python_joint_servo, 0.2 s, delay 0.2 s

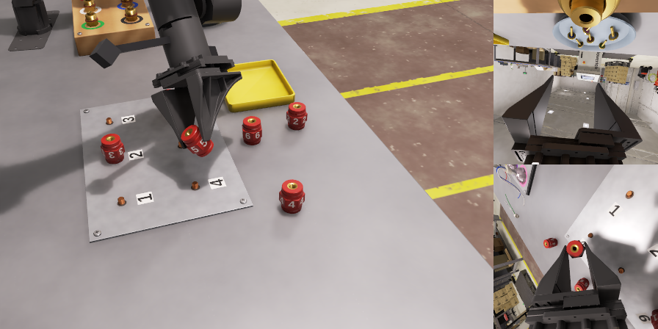R joints 31 26 97 66 129 -24, 382 -244 73, 22 -60 -77, -79 36 -50, 31. L joints -1 -39 155 1 86 -6, 358 296 106, 89 -6 -46, 10 99 7, 75. Camera 395 -759 435, 8 78 -63, 99 -12 -2
right.servo_j([0.548, 0.455, 1.689, 1.156, 2.248, -0.411])
right.gripper.move(0.031)
left.servo_j([-0.011, -0.674, 2.699, 0.024, 1.499, -0.112])
left.gripper.move(0.075)

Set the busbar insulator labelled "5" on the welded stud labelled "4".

right.servo_j([0.550, 0.495, 1.681, 1.240, 2.224, -0.705])
right.gripper.move(0.021)
